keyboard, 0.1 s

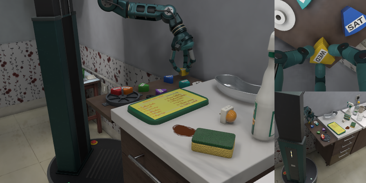R 193 376 1200, 8 100 4, -64 2 77, 27, tips 0 -20 153, 20 12 153, -20 11 152. Base. Camera 391, -1 37 93, 100 4 0

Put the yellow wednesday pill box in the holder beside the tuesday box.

> a5 r8 s5 e6 l2 x15
